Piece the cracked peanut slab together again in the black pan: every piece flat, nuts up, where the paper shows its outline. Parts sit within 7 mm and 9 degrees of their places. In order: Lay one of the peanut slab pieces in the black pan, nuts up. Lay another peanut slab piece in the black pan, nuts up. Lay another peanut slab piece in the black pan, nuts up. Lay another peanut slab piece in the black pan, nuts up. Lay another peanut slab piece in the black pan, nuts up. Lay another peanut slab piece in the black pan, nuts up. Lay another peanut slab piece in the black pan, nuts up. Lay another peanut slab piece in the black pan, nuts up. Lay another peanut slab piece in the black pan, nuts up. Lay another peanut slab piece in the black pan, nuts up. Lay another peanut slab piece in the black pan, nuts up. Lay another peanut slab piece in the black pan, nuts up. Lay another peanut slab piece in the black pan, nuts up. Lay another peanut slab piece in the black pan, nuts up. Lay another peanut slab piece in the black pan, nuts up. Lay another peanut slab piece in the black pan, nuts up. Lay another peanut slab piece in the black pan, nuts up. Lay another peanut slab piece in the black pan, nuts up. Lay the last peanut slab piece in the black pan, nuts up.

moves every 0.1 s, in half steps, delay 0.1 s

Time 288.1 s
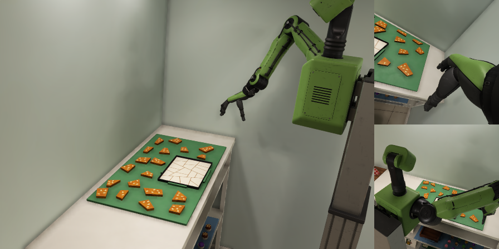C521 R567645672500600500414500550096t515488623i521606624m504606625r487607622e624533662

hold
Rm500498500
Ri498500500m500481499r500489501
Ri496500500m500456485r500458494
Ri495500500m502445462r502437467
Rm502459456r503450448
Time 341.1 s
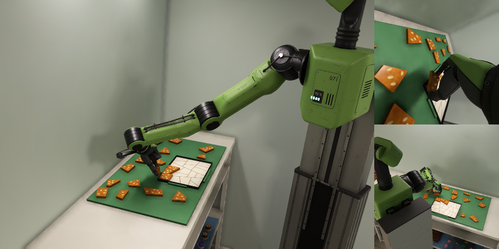C521 R480674575549587505493498600035t515512625i515579625m506543568r490541560e527610564

hold
hold
hold
R503498523504486504500
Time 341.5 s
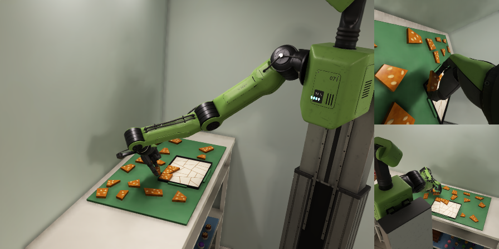C521 R480674575549587505493498600035t515512625i515579625m506543568r490541560e527610564

R506496548509472509500
R513496558512466510500
R515496553511466508500
R520496548511466508500
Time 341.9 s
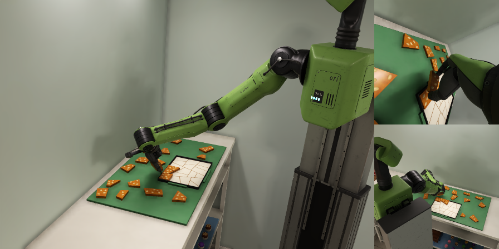C521 R482673587540589522471490595035t515512625i515579625m506543568r490541560e537615580

R522496545511466508500t499506499m500501499r500500499
R525496546511464508500
R529496548511464508500
R530496547510466506500
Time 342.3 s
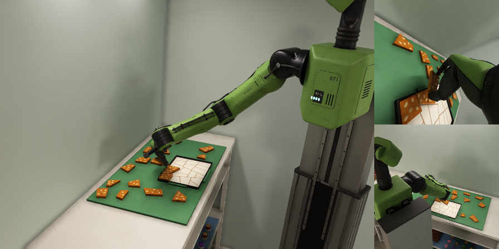C521 R487672598526589539447479582035t514512624i515579625m506544567r490541560e547613598

R530498547509466504500
R532498546507466505500
R535498547506464504500
R536500549504464500500
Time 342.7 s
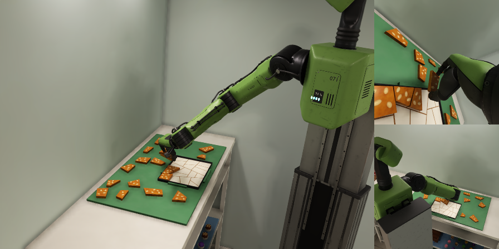C521 R492672607513587548431473567035t514512624i515579625m506544567r490541560e553606611

R537500551504464498500
R539500550502466495500t501505500i500495500
R538502548500468491500
R539504546498470487500
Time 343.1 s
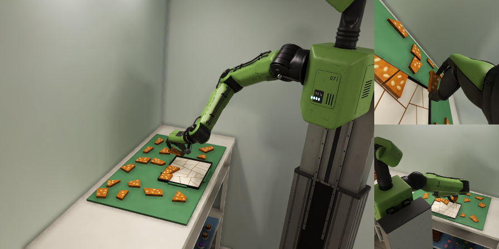C521 R501671620500586552413474543035t514512624i515579625m506544567r490541560e554583626

R536504540497474486500
R523502524499484489500
R511502508
hold
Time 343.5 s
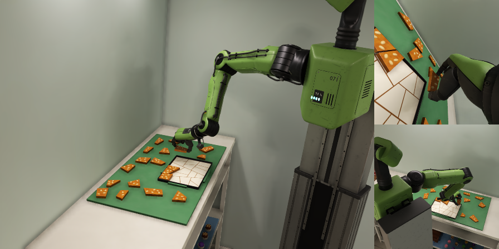C521 R506672625499586551407481531035t514512624i515579625m506544567r490541560e547571627

hold
hold
hold
hold
hold
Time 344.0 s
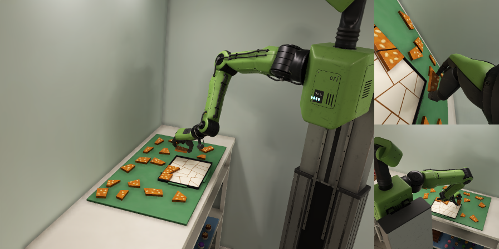C521 R506672625499586551407481531035t514512624i515579625m506544567r490541560e548571627

hold
R501520497493504499500
R503538496485508496500
R503540496487506496500
R501532497491502496500
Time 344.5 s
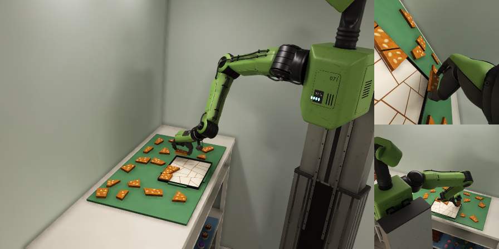C521 R506677625503589545408485536035t514512624i515579625m506544567r490541560e554578629

R499524498496502496500
R499516498498500496500
R498508501
R496502506
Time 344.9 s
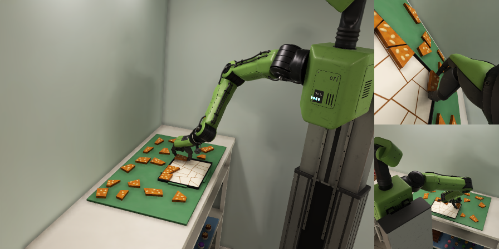C521 R506682624505590542408488537035t514512624i515579625m506544567r490541560e558582629

hold
hold
R493500508
R492498511501500502500t502503500i501496500
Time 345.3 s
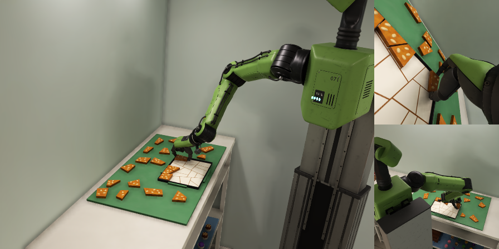C521 R506683624506590542408489536034t513513624i515579625m506544567r490541560e558583628

Rt501501500i500499500
R492496511t501499500i500501500
Rt501498500i499502500
R493492508t502497501i500503500
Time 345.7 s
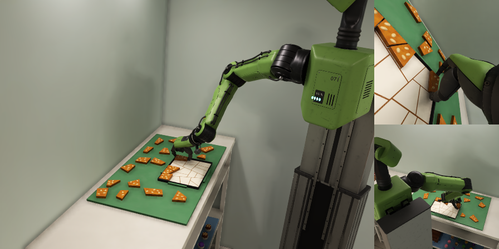C521 R506683625506590542408489537036t511512624i515581625m506544567r490541560e558583628

R496474506503498505500t502495501i500504500
R498456501504496507500t503494501i500505500m500499503r500499503
R499450494510494506500t502498500i500503500m500499505r500499505
R501454493518494504500m500500505r500499505
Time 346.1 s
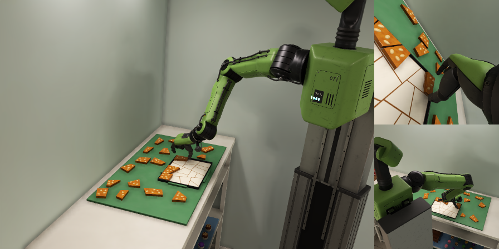C521 R506677626502590544407485534043t514507625i515586626m506544569r490541561e550573628

R502470495m500500504
R502490499r500500502
hold
Rm500500501
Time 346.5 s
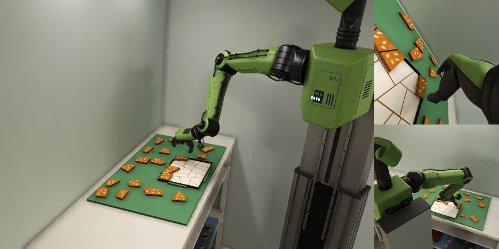C521 R506672625499587550407481531043t515507624i515586626m506543573r490540565e548571627

hold
hold
hold
hold
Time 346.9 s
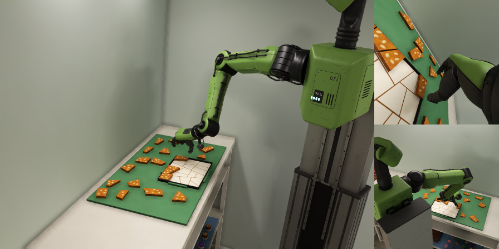C521 R506672625499586550407481531043t515507624i515586626m506543574r490540566e548571627

hold
hold
B500500501
B500500511
B500500528
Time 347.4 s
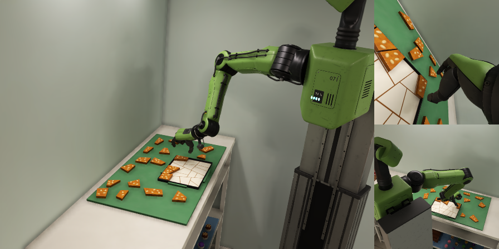C521 R506672625499587550407481531043t515507624i515586626m506543574r490540566e547571626

B500500541
R498500495502500499500 B500500543
R498500496 B500500532
B501500515
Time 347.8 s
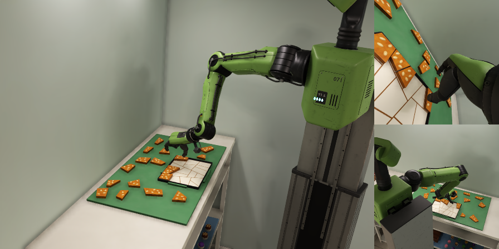C521 R496672609494586550404481520043t515507624i515586626m506543574r490540566e538572616

R502498506 B510500502
B525500498
B540500498
B549500499
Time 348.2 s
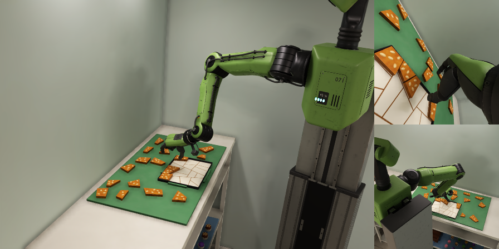C521 R492672604493587550404481519043t515507624i515586626m506543574r490540566e531571608

B552500500
B548500500
B538500500
B524500500
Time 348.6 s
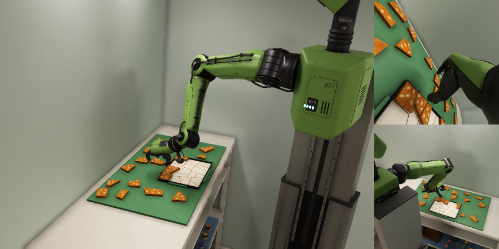C521 R478672585493586551404481519043t515507624i515586626m506543574r490540566e519572592

B509500497
B500500484
B498500469
R504500505 B499500460
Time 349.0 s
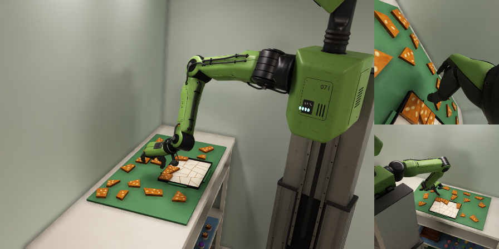C521 R477672584494586551404481521043t515507624i515586626m506543574r490540566e519572592

R501500502 B500500466
B500500482
R497498495
hold
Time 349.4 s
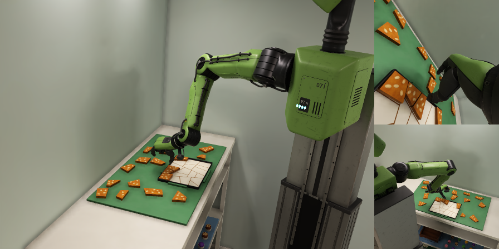C521 R485672598499586550406481530043t515507624i515586626m506543574r490540566e527571600

hold
hold
R484498490494510510500t500503500i500498500
R467498478488520521500t500505500i500496500
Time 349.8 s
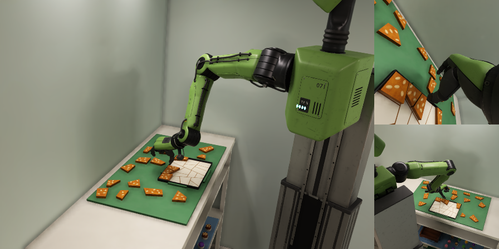C521 R484672597498586550407481530043t515507624i515586626m506543574r490540566e527573600

R460496472487524524500i500496500
R461496474486524522500t500504500i500496500
R461496474486524522500t500503500i500497500m500500499r500500499
R463494473484526523500m499500500r500500501
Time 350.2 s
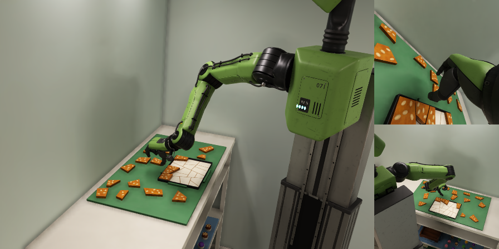C521 R476672591492590542418470549035t515512624i515581626m506543574r490540566e531583599

R463494473484526523500t501502500i501496500m500500499r500500499
R463496473485526520500t501500500i500499500m500500501r500500501
R463496473485526520500
R463496473485526520500i500502500
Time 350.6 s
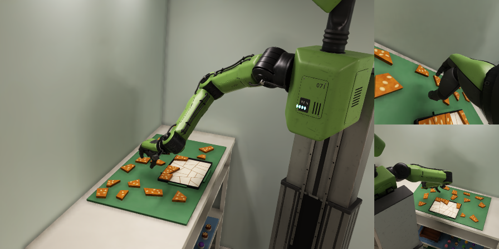C521 R467671585484593534435464568032t515514624i515578626m506543574r490540566e532593594

R463498473484526518500t499500500i500501500
R463500473484526518500
R465500473482528518500
R465502473484528517500
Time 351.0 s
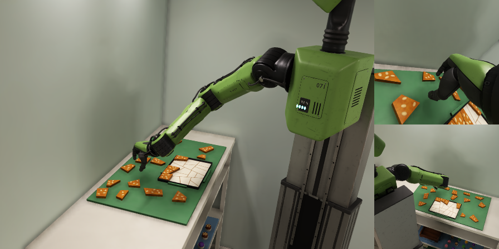C521 R459671579478594526456466583033t515514624i515579626m506543575r490540567e531602587

R465502473484526517500
R467502472484528517500
R467502472483528515500
R467504472483528515500
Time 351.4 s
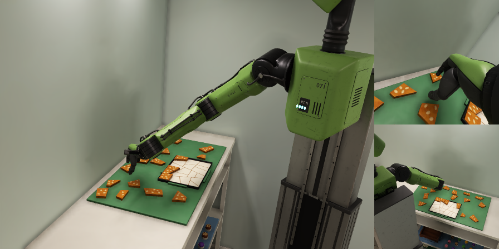C521 R451672572471594519478474594033t515514624i515579626m506543575r490540567e527609577

R468504471483528515500
R469504468482528513500
R467504469482528513500
R470506470484528512500
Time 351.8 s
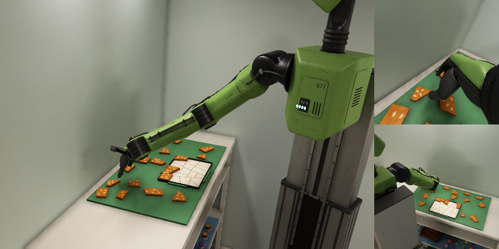C521 R444673565465593514502486599033t515514624i515579626m506543575r490540567e522613566

R484504481490516507500
R497500493496506502500
R501498502
hold
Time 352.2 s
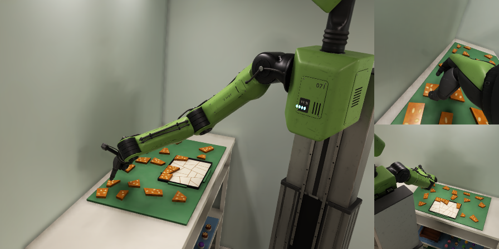C521 R440674562463592512513492599033t515514624i515579626m506543575r490540567e520614562

hold
hold
hold
hold
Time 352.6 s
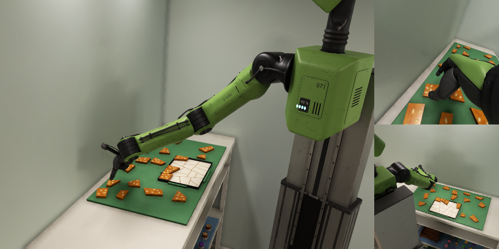C521 R440674562463592512512492599033t515514624i515579626m506543575r490540567e520614562

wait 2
R487520500496500495500
R476540500493500490500
R479542499491498491500
R490534498493498495500
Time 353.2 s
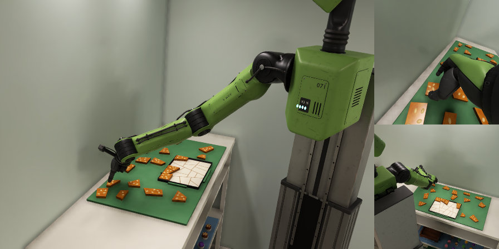C521 R437679562467594508512496599033t515514624i515579626m506543575r490540567e517614555

R497524499
R502516499496500497500
R503508501
R500502500
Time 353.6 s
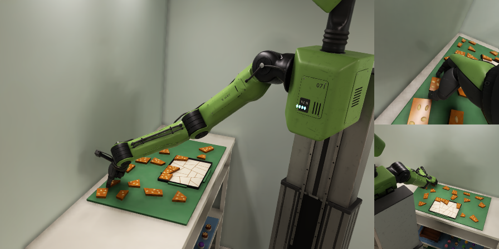C521 R437684562469595505511498599033t515514624i515579626m506543575r490540567e516614553

hold
Rt501504500i500496500
Rt501505500i500495500
Ri500495500
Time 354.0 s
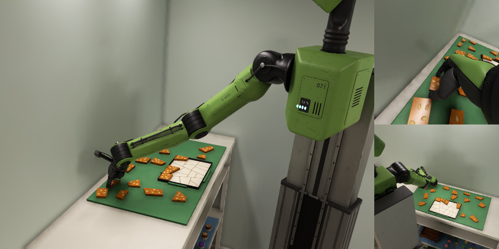C521 R437684562469595505511499599031t514515624i515578626m506543575r490540567e516614552

Ri500494500
Rt501504500i500494500
R503502505t501504500i500494500
Rt501503500i500497499m500500499r500500499
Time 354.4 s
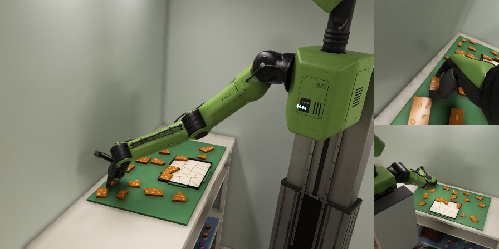C521 R436684561469595505511499599027t514516624i515572626m506543575r490540567e516614552

Rt501505500i500496499m500500497r500500497
R503498505
R503482505504500503500t501507499i500495499m500500497r500500497
R503462505507502505500t501507499m500500497r500500497
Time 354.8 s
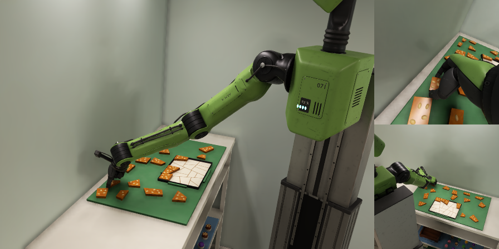C521 R437684562469595505511498599026t515517625i515571625m506543572r490540564e516614554

R503450501507502505500t500506499m500500497
R504452498507502505500r500501498
R501470497
hold
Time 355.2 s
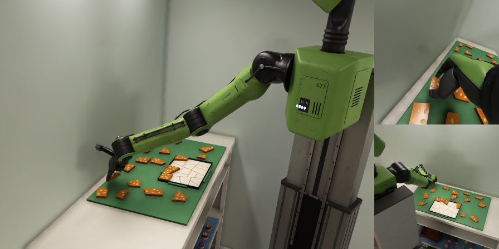C521 R437674562465593510512494599025t515518624i515571625m506543569r490541561e517613558

hold
R500500500
B500500499
B500500491
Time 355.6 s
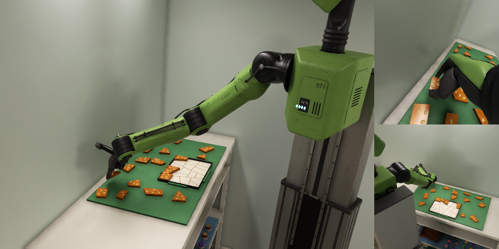C521 R437674562465593510513494599025t515518624i515571625m506543569r490541560e517613558

B500500476
R501500502 B500500460
R500500504 B500500446
R500500504 B500500437
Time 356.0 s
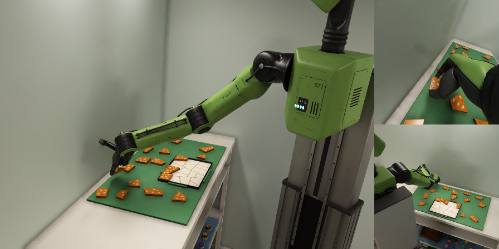C521 R442674577466593514521493598025t515518624i515571625m506543569r490541560e523613568

R501500502 B500500432
B500500431
Rt499505499i501495499 B500500434
B500500442
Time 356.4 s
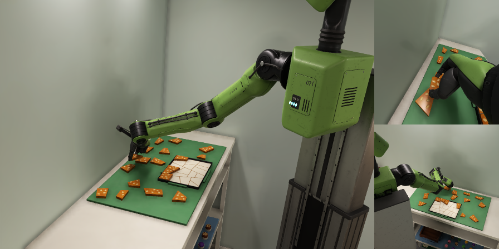C521 R458674611470593520540493591025t515518624i515571625m506543569r490541560e536613586

B500500454
B500500468
R500498497 B500500484
R498498496
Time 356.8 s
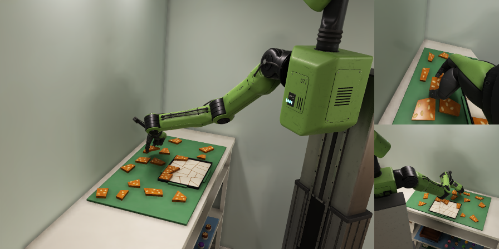C521 R472674630472593524552494585025t514518624i515571625m506543569r490541560e544613593

R498498496
hold
hold
hold
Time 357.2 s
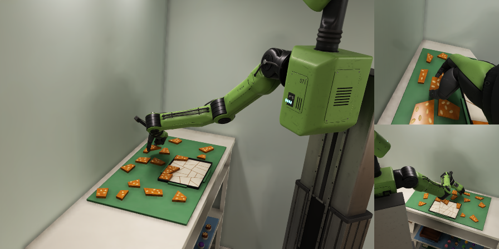C521 R472674629472593524552494585025t514518624i515571625m506543569r490541560e544613593

R507500482501484498500
R513498466503468497500
R520498459503464497500
R524498457501464498500
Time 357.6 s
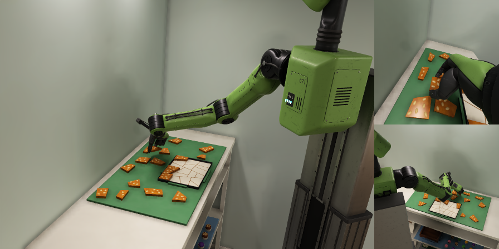C521 R473674625471593521538492592025t514518624i515571625m506543569r490541560e551614597

R525500456500462497500
R526502454501462496500
R528502453498462496500
R530502452498464496500
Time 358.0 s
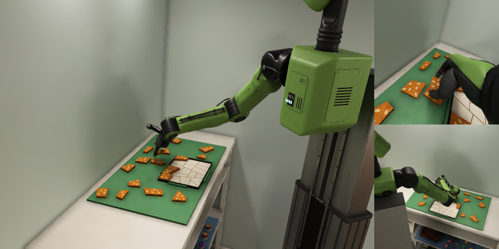C521 R479673615468594512511491599025t514518624i515571625m506543569r490541560e562612604

R533502452498464496500
R535502451497464495500
R535502451497464495500
R536502452495462496500
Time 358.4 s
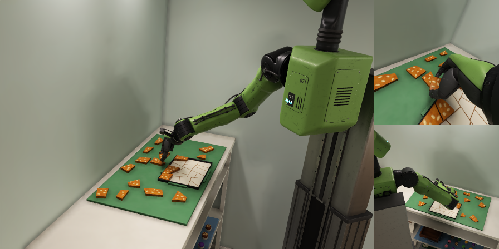C521 R487673604469595502483492598025t514518624i515571625m506543569r490541560e571608609

R536502452494462495500
R537502450495464493500
R539500452495464493500
R539500452494464495500
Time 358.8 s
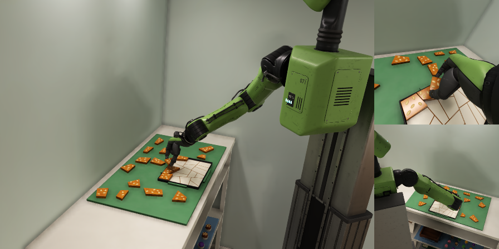C521 R495673593474596491456497590025t514518624i515571625m506543569r490541560e577602615

R539500452494464495500
R540500453492464493500
R543500453492464493500
R543500453492462493500
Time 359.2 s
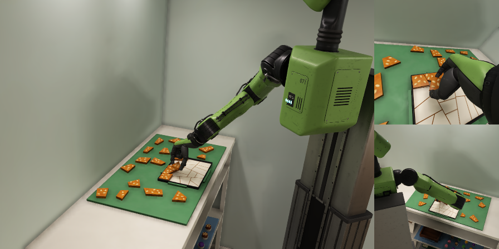C521 R503673583482596481434503575025t514518624i515571625m506543569r490541560e580596619

R545498454492464493500t501505500
R546496455492464493500
R546496455492464493500
R544496458491466495500
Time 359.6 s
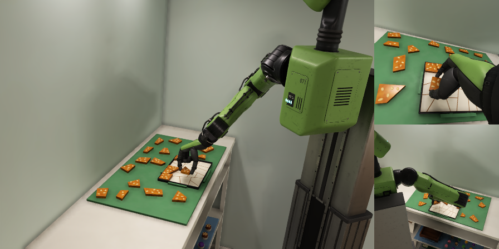C521 R513672573493596472416510553025t514518624i515571625m506543569r490541560e582589622

R529496475493478496500
hold
hold
hold
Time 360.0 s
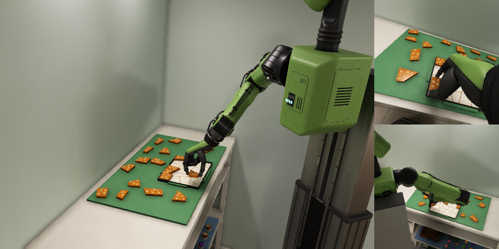C521 R518672568499595468410513542025t514518624i515571625m506543569r490541560e581586624

hold
hold
hold
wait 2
R500526503499500502500
